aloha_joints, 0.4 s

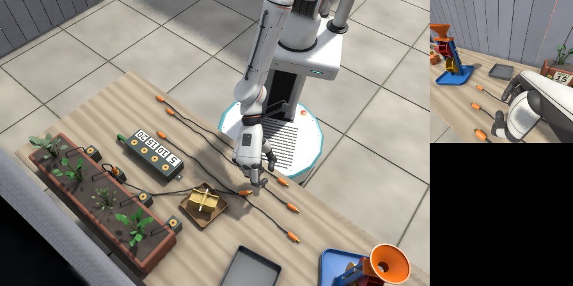R joints 15 34 121 -51 -36 84, 649 11 99, 12 52 -85, 98 -22 1, 16, tips 24 40 155, 24 94 156, 9 61 105, -14 57 94, -31 55 84. Torso joints 585. Base. Camera 1199 -40 1086, -53 -13 -83, -26 96 1
[0.255, 0.596, 2.118, -0.882, -0.630, 1.467, 0.12, 0.024, 0.040, 0.155, 0.024, 0.094, 0.156, 0.009, 0.061, 0.105, -0.014, 0.057, 0.094, -0.031, 0.055, 0.084, 0.585, 0.000, 0.000, 0.000]

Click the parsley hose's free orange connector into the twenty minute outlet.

[0.288, 0.647, 2.022, -1.083, -0.618, 1.433, 0.03, 0.025, 0.046, 0.153, 0.025, 0.087, 0.154, 0.009, 0.062, 0.104, -0.014, 0.057, 0.092, -0.030, 0.056, 0.083, 0.585, 0.000, 0.000, 0.000]
